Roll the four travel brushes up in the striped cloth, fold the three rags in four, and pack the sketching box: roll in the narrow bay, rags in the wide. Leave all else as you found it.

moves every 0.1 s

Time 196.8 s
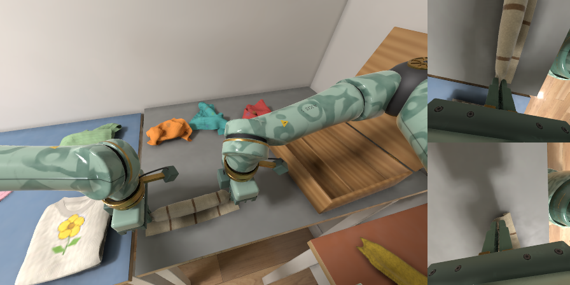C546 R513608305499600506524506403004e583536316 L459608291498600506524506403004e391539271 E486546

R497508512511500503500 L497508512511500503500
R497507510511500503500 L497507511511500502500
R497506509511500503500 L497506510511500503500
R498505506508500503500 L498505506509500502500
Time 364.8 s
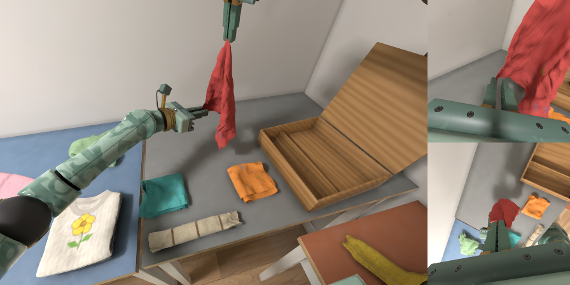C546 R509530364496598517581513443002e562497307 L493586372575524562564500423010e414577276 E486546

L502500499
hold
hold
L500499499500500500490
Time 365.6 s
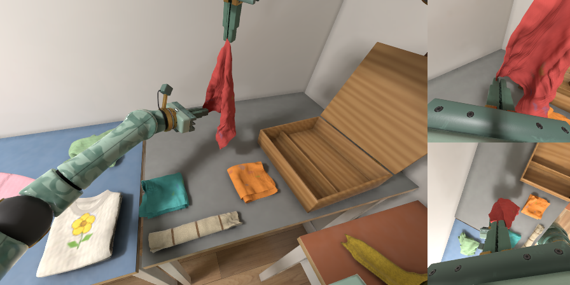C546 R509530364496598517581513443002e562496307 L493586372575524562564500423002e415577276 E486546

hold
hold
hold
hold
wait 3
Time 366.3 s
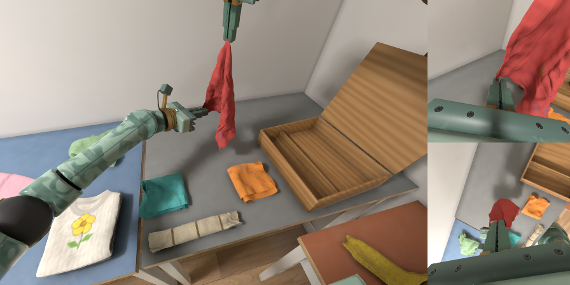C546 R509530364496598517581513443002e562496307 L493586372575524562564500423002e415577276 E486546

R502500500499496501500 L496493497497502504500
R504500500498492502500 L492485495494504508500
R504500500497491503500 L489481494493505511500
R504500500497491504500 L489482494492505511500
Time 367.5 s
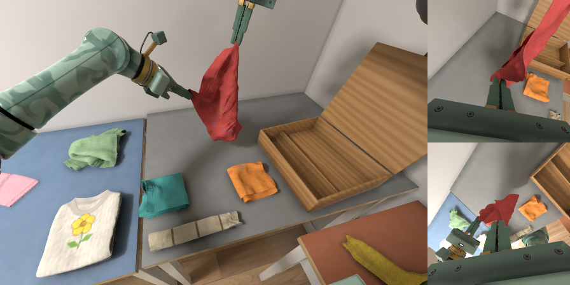C546 R513532365477597503594523475002e568501309 L481566364563569536548501412002e410547284 E486546

R504506500499491506500 L490482492494505513500
R504507499499491506500 L490482491494505513500
R504508500499491507500 L490483491494505512500
R503509499499491507500 L490485492494505512500
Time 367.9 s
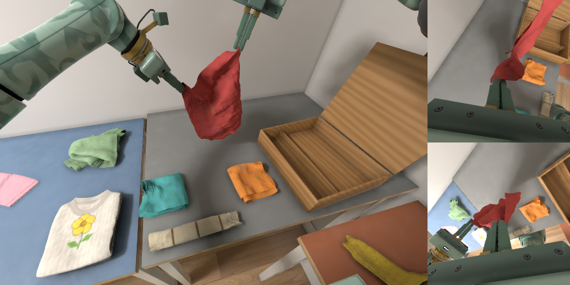C546 R515535365468595498594531487002e573505311 L477559361552581525542501409002e414536286 E486546

R503509499499491506500 L490486492494505512500
R503508499499491506500 L490487492494505513500
R503508499500492505500 L490488491495504513500
R502507499501493505500 L491489492496504513500
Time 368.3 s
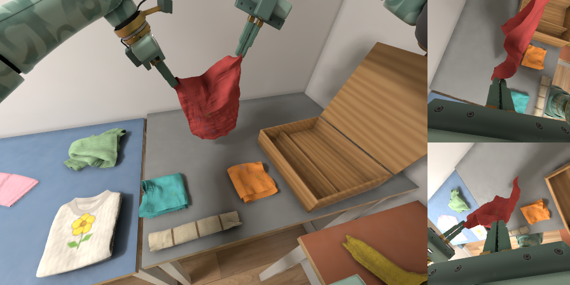C546 R516539365461592494592539498002e577509312 L473554358538591516536501407002e421527287 E486546

R502507499501493504500 L491490492496503512500
R502508499502492504500 L491490492496503512500
R502508499502492504500 L491491492496503513500
R502508499502493504500 L491491492495504513500
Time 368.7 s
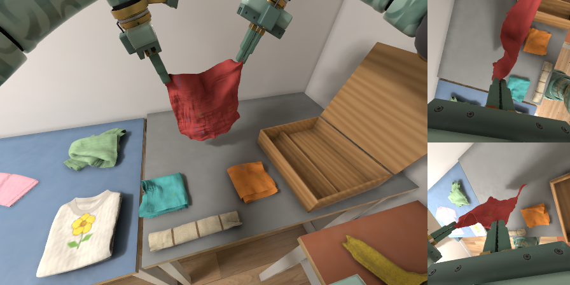C546 R516543365457590491589544509002e580513312 L469551355522597509531502405002e429520287 E486546

R502508499501493504500 L492492492495504512500
R502509498501493505500 L492492492496504512500
R501510499502493505500 L492494492496503513500
R501508499502493504500 L493495493496503512500
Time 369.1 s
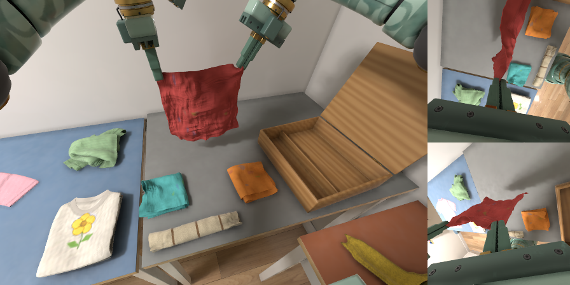C546 R517547365452587489585549519002e583516313 L466548352504600502526500404002e438516287 E486546

R501505499501495502500 L495496495498502508500
R500501499
hold
L500500499
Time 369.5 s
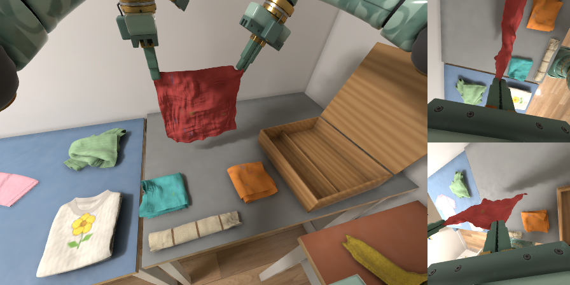C546 R517548365452587488584550522002e583518313 L465547351500600501525501403002e441515287 E486546

hold
hold
hold
hold
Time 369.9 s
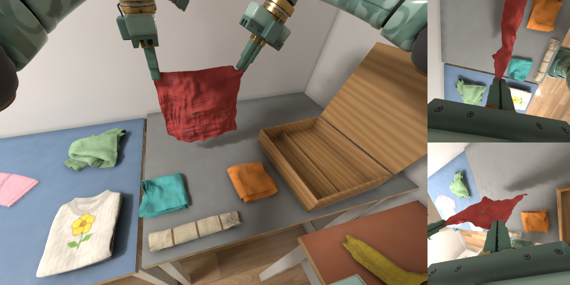C546 R517548365452587488584550522002e583518313 L465547351500600501525501403002e441515287 E486546

hold
hold
hold
hold
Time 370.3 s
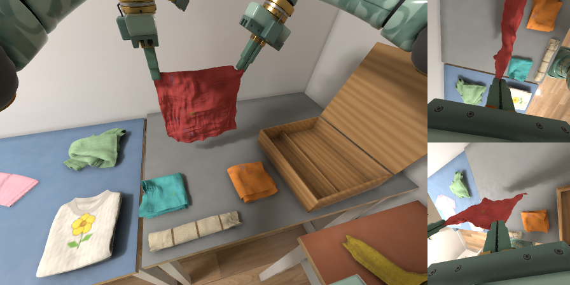C546 R517548365452587488584550521002e583517313 L465547351500600501525501403002e441515287 E486546

hold
hold
hold
hold
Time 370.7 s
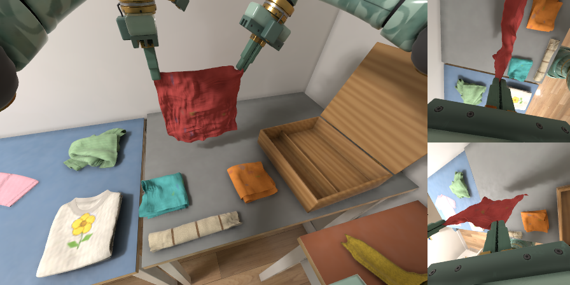C546 R517548365452587488584550521002e583517313 L465547351500600501525501403002e441515287 E486546

hold
hold
hold
hold
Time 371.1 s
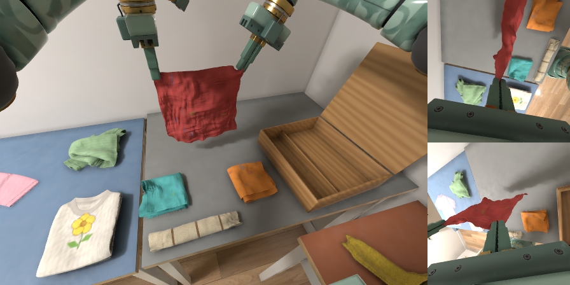C546 R517548365452587488584550521002e583517313 L465547351500600501525501403002e441515287 E486546

hold
hold
R498500504503500501500 L497501504504500500500
R495501508506500502500 L495502508508500499500
R493503511507500502500 L492503510510501499500e473499498
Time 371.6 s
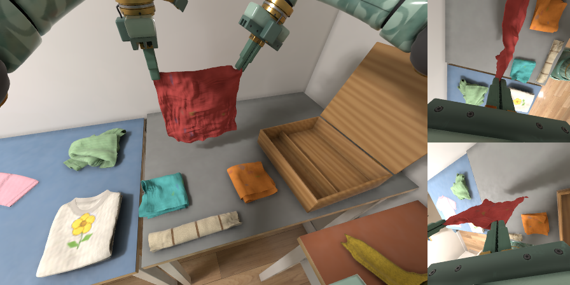C546 R516548366450586491583550523002e583518313 L464548353500600506525506403002e436516287 E486546

R492504512507500502500 L491503511511501499500e474501498
R492505512508500502500 L491504512511500499500e477503499
R492506513508500502500 L491507513510500499500
R491508515507500502500 L490508515510500499500
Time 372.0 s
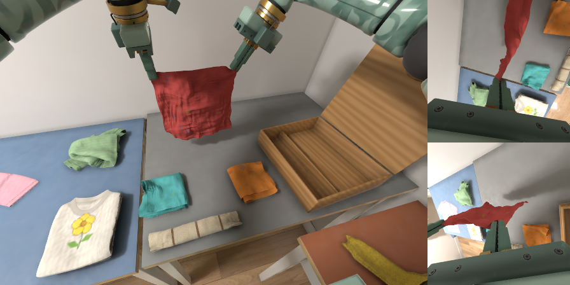C546 R513550372448586500582550529002e582520314 L460550358501598520525519405002e427517286 E486546

R490510517506500502500 L489510517509500499500
R488513519506500501500 L487512519508500500500
R489514519506500501500 L487514519508500500500
R489514517506500501500 L488514517509500499500
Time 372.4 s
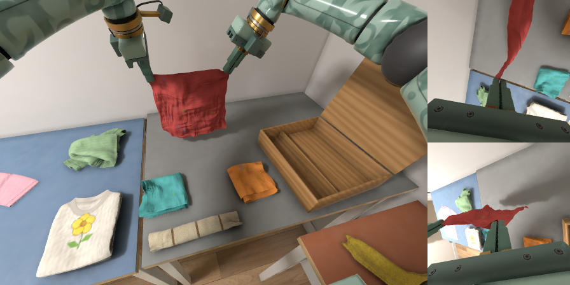C546 R508555380447584507581549533002e577523316 L455555366502595532525530408002e423522286 E486546

R490513515505500502500 L489513514509500499500
R492511511504500501500 L491511510506500500500
R494510508503500501500 L493510508504500500500
R495508506 L494508506503500500500
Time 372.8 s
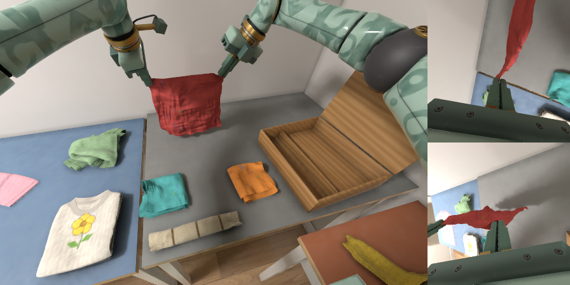C546 R505561385445583512580548536002e573527318 L451561371503592540525538411002e418526286 E486546

R495508505502500501500 L495508505503500500500
R495507504 L496508504
R497507502502500500500 L497508502502500500500
R499508500 L498508500
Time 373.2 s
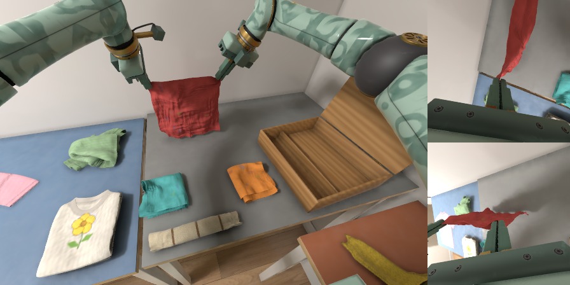C546 R503564387445582513580548537002e571529319 L449564373503590543525541412002e417529286 E486546

R500509498500500500500 L499508498
R500509497 L500508497499500500500
R501508496499500500500 L501509496
R502508494498500499500 L502509494497500500500
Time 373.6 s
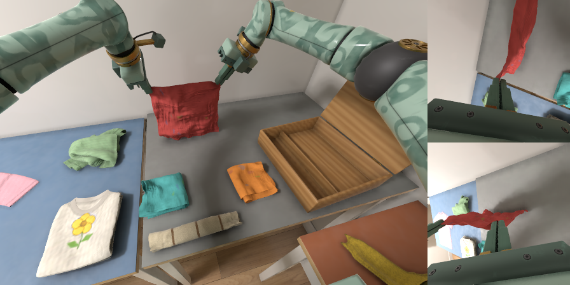C546 R503568386445582513580548536002e573531319 L449568373503590543525541412002e415531285 E486546

R502509491497500499500 L502508491495500500500
R502508489496500499500 L503507489494500501500
R504508487496500499500 L503508487494500501500
R504508484496500499500 L504508485495500500500
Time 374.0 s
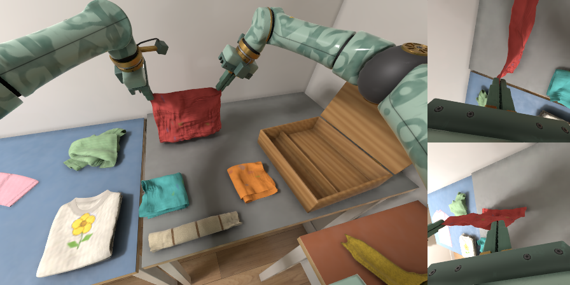C546 R504572382446584509581548534002e575532318 L450572368502593535525534409002e416532286 E486546

R504508484496500499500 L504509484495500500500
R504509483496499499500 L504510483494500500500
R505511483496499499500 L504511482493500501500
R504512481496500499500 L504512481494500501500
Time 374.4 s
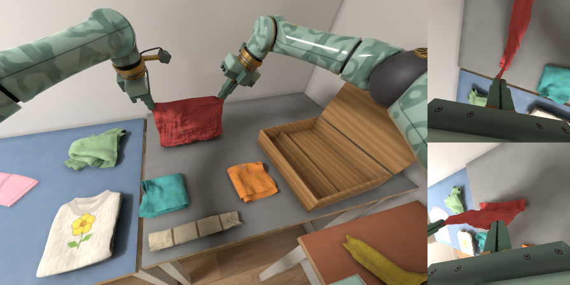C546 R506576376447585504581549531002e580534317 L452576362502596528525526407002e414533285 E486546

R505513480496500499500e513501496 L505512480494500500500
R505513479496500499500 L505513480494500500500
R505513479496500499500 L505513480494500500500
R505514480495500499500 L505514480493500500500
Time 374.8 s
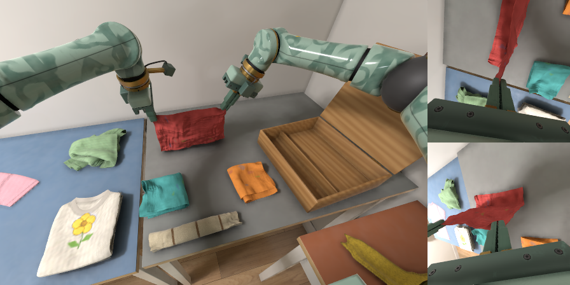C546 R508582368449586500582549528002e586535315 L454582354501598520525519405002e411535284 E486546

R505513481496499499500 L505513481493500500500
R505512482497499500500 L505513481495500500500
R504512482497500500500 L505512482496500501500e495501498
R504512483 L504512483497500500500e495500498
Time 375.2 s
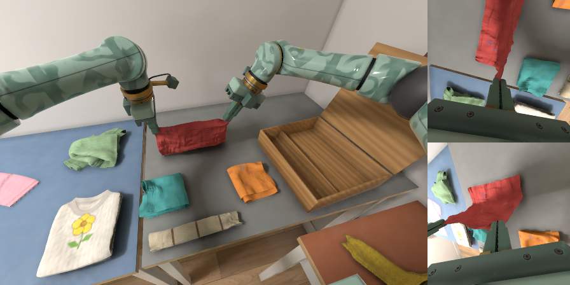C546 R509588360449586495583550526002e591537314 L456588346500599513525512404002e409536284 E486546

R504512484498500499500 L504511484497500500500
R504511484498500499500 L504511484497500500500
R504512484498500499500 L504512484496500500500
R504512485498500500500 L504512485496500500500
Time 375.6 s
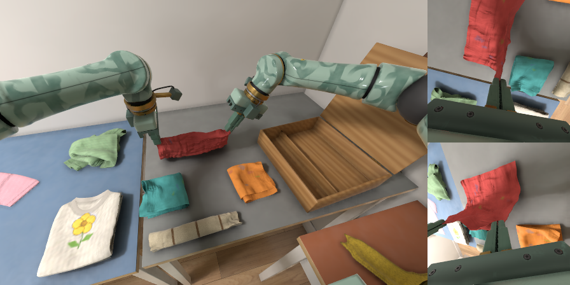C546 R511593354451587493583550524002e595540312 L457593340500600508525508404002e407537283 E486546

R503510486498499500500 L503511486497500500500
R502506490 L502507490
R501502496499500500500 L500502496499500500500
hold
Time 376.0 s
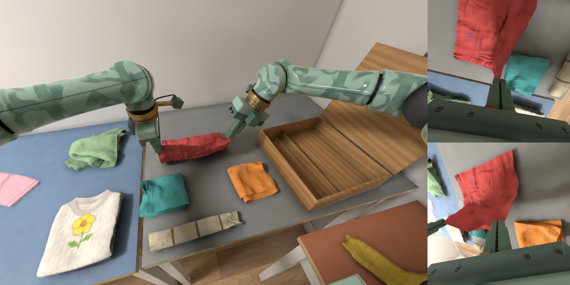C546 R512596350451586491583550524002e597541311 L458596336500600506525505403002e406538282 E486546

R500499500
hold
hold
hold
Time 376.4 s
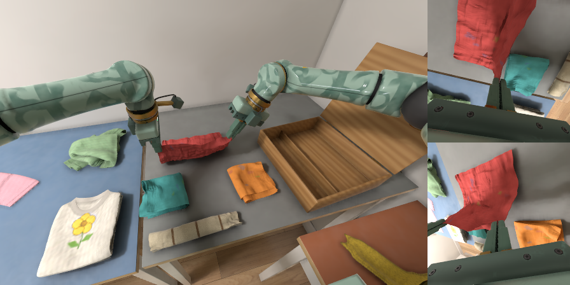C546 R512596350451586491583550523002e596541311 L458596336500600505525505403002e407538282 E486546

hold
hold
hold
hold
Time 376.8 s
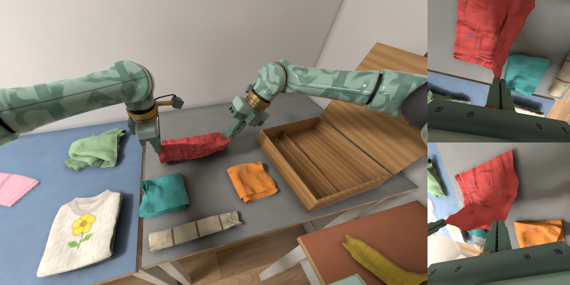C546 R512596350451586491583550523002e596541311 L458596336500600505525505403002e407538282 E486546

R499501506 L498501506501500500500
R498503513500500499500 L496503513502500500500
R497505518 L495505517502500500500
R497505518501500499500 L495505517503500500500
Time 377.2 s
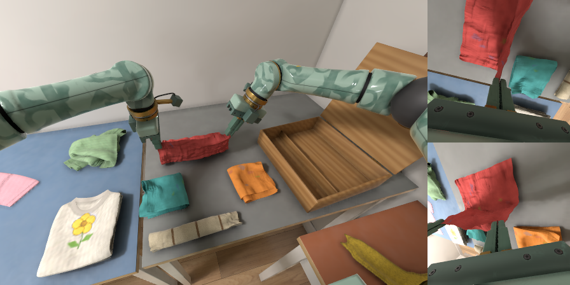C546 R511598356451587490584550523002e593542313 L456598342500600507525507403002e408540283 E486546

R497506517 L496505517503500500500
R497506517501501499500 L496506517503500500500
R496508518501501499500 L495508517503500500500
R496509518502500499500 L495509518503500499500
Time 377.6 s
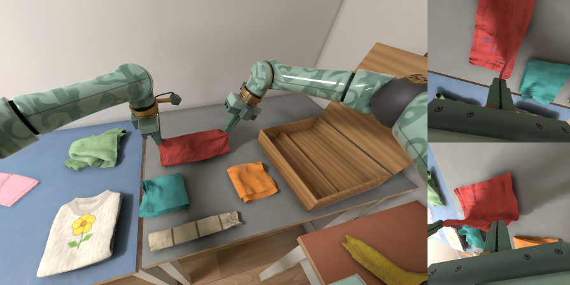C546 R509601363452587491584548523002e586543315 L454601349500599511525511404002e411543284 E486546

R496510518502500499500 L495509518504500500500
R496510518502500498500 L496510518504500500500
R496511518503500498500 L496511517504500500500
R496512516 L495512517503500500500
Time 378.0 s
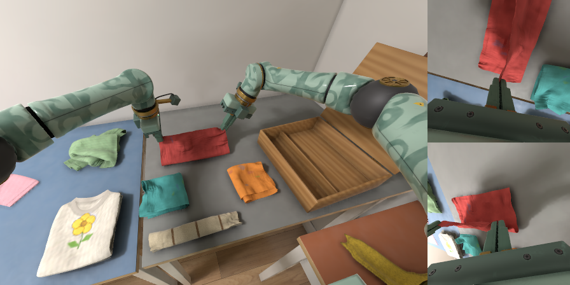C546 R508606371454589494585546525002e579545318 L453605357501599516525515404002e415547286 E486546

R496513515502501499500 L496513515503501500500
R497513515503501499500 L497513514503501500500
R497513514503500499500 L496513514
R497513513502500499500 L496513513502501500500
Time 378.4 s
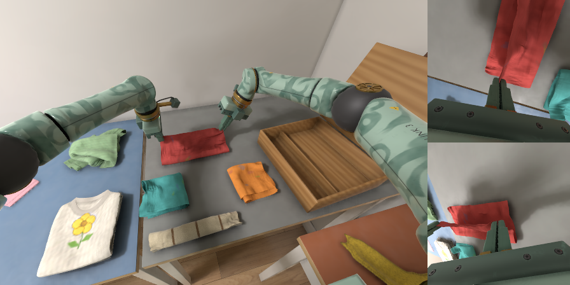C546 R506611377455589497586544526002e571549319 L451611363501598518524518405002e420551287 E486546

R497513512502500498500 L497514512502501500500
R498513510503500498500 L498514510502501500500
R499512508 L498512508502500500500
R499511506502501499500 L498512506
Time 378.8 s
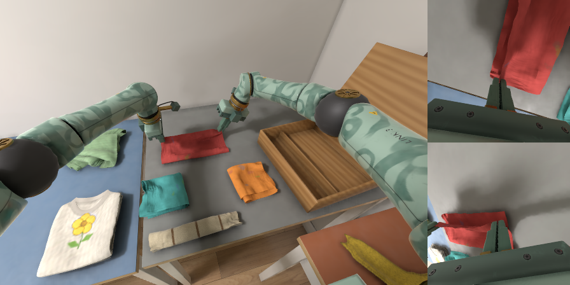C546 R505617381457590499587542527002e564552319 L450617367501598521524520405002e425554288 E486546

R498511505502501499500 L499512505501500500500
R499511505502500500500 L499512504
R499511504502500500500 L499511503502500500500
R500510502502500500500 L499510502
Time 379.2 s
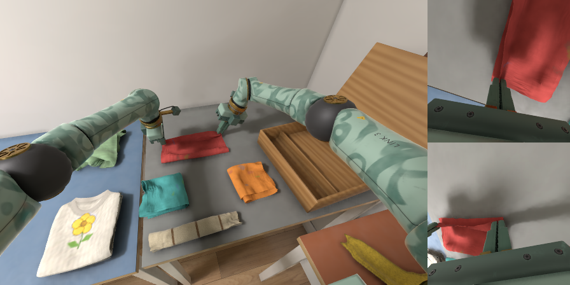C546 R505622383457590501587541528002e560555319 L449622369501597522524521405002e429557288 E486546

R500506501 L499506501
R500501500501500500500
L501501500
hold
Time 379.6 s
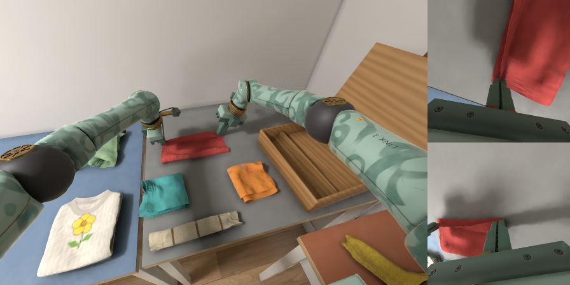C546 R505623384457590503587541528002e560556319 L449623370501597523524522405002e430558288 E486546

hold
R500499500500500500510 L500500500500500500510
R500499500500500500516 L500500500500500500516
R501497500 L501498500
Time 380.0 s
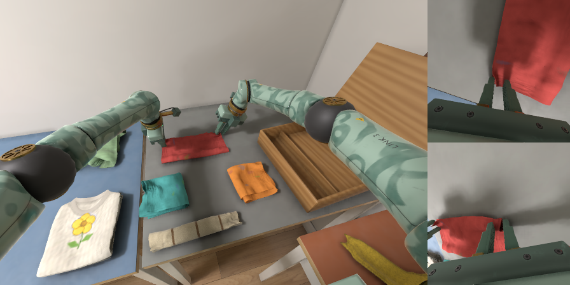C546 R505623383457590502587541528018e560556319 L449623369501597523524522405018e430558288 E486546

R501495500500500499504 L501495499500500500503
R502491500500500498500 L500490498
R504487500500500496504 L500485498500500500503
R506480500500501495500 L500477498
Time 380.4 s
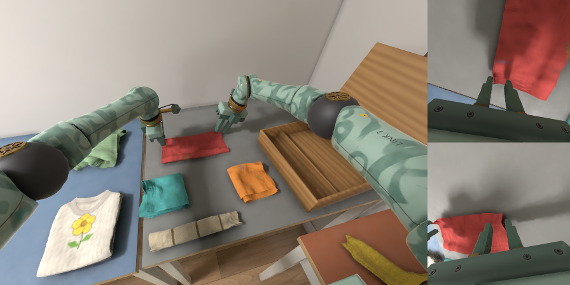C546 R506618384461592502589537528026e561553319 L450619369501597523524522405024e428556288 E486546

R508476500500501495500 L500474498
R506483499 L500481498
hold
hold
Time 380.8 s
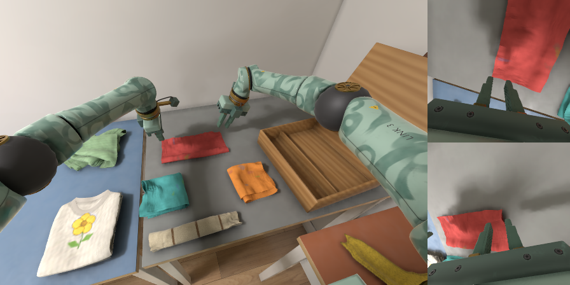C546 R508613384464593503590534527026e563549320 L449613369501597523524522405024e425553288 E486546

hold
R501496493500500495500 L495484485499497499503e474489495
R502494488499501491503 L489470471499493498504
R502494485498501488500 L483464463498492498500
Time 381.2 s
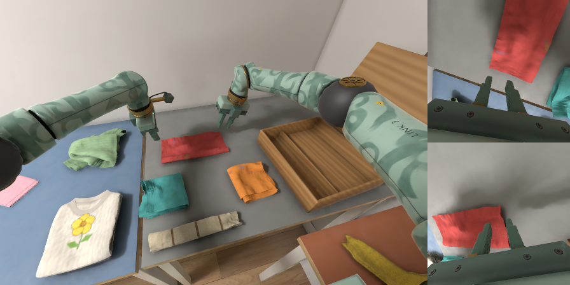C546 R508612381472596502593527526029e564546320 L447605361501597522530521407028e416549286 E486546

R502496486498501489500 L483467462497492498500
R502499488498500491500 L483470462497492497500
R502501489498500493500 L483473462497491497504
R501502489499500494500 L482476461497491497500
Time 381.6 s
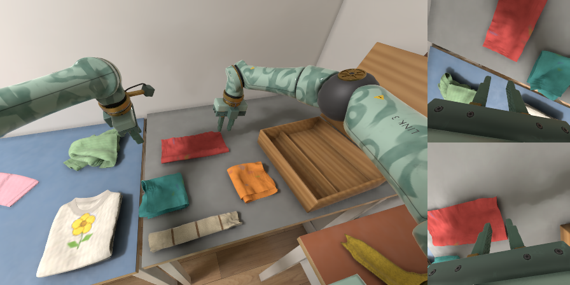C546 R509612376484599500596515525029e562543320 L440593346502598520541517410032e398541277 E486546

R500504490499500495500 L481478461496491498500
R499506491499500495500 L480480460496490498500
R498507492499500495500 L480481460496490497504
R499504494 L479482459496490497500
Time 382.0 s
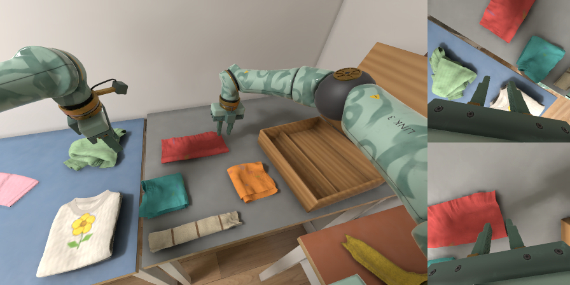C546 R509614373491600498596509525029e560542320 L431585330504599516554512416036e385535266 E486546

L478483458496491498500
L478485458497491498500
L477487457497490497504
L475490456496490497500
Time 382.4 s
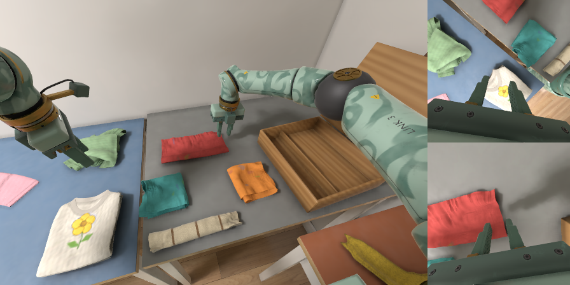C546 R509614372491600498596509525029e560542320 L422579313505599513565507424040e375531252 E486546

L477493459496491498500
L486495473
L495498489
L499500499499499500500
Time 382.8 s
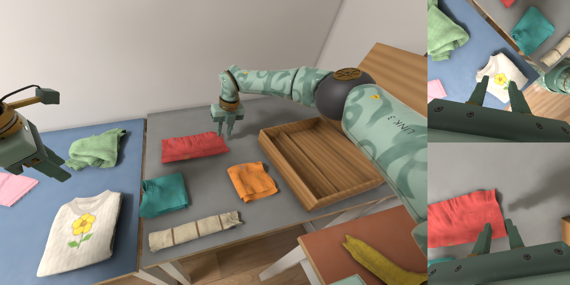C546 R509614372491600498596509525029e560542320 L417578304506599511569504428040e369530241 E486546

L500500500
hold
R500500499
R499507499
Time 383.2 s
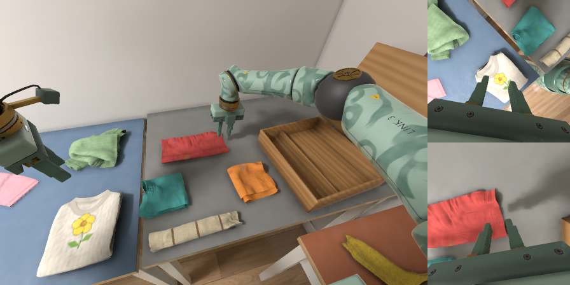C546 R509615372491600498596509525029e560542321 L417578304506599511570504429040e370530241 E486546

R499514499
R498517499
R498516500
R499515499
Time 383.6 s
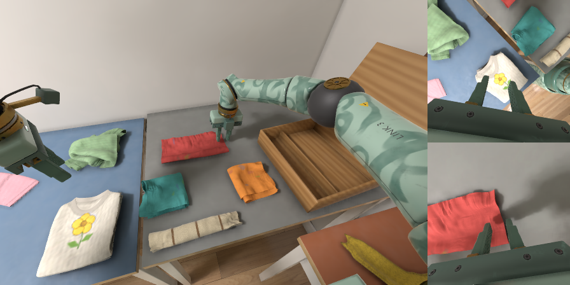C546 R508622372491600498596509525029e558546320 L417578304506599511570504429040e370530241 E486546

R500513499
R501511500500500500500
R500508500500500500495
R499505499500500501500
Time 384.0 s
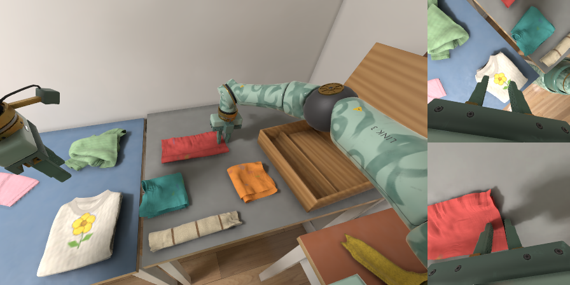C546 R508625373491600498597509525024e557549320 L417578304506599511570504429040e369530242 E486546

R497505499499500502496
R496505498
R494505498499499503495
R494505498499499504500
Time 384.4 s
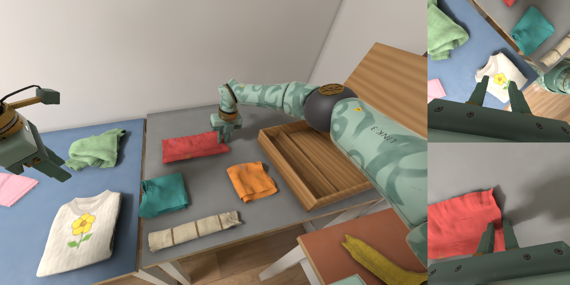C546 R508625373490599498596511525018e557549320 L417578304506599511570504429040e369530242 E486546

R493505498499500505495
R492505497499500505500
R492505497498499506495
R492505497498499506500
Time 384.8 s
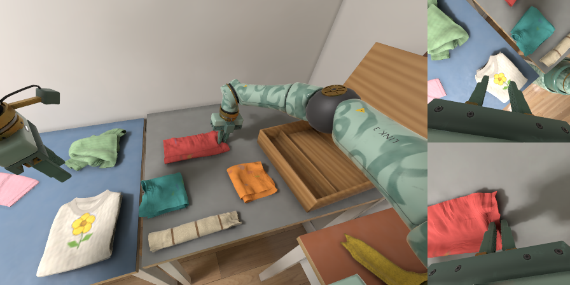C546 R507625373485599496596516524011e558550320 L417578304506599511570504429040e369530242 E486546

R493505498498500506495
R491506497499500505495
hold
R497506498
